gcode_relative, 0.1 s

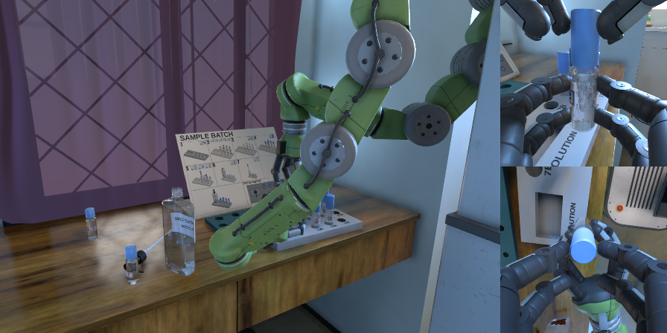R 346 136 924, 0 -1 -100, -99 -15 0, 24, tips 19 -20 147, 18 21 147, -18 21 147, -18 -21 147. L 346 123 849, 35 -94 0, -94 -35 0, 19, tips 18 17 145, 18 -18 146, -18 -18 145, -18 17 145. Base. Camera -347 646 1206, 85 -47 -25, -48 -88 1

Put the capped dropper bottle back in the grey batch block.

T1 G91 G1 X0.0 Y-0.3 Z0.3 A-0.1 B0.0 C-0.8 S5.5
T1 M100 (thumb) 0.0 3.3 -2.4
T1 M100 (index) 0.0 -4.9 -3.3
T1 M100 (middle) 0.0 -4.3 -2.9
T1 M100 (ring) 0.0 5.1 -3.4
T2 G91 G1 X0.0 Y0.0 Z0.0 A0.0 B0.0 C0.0 S4.1
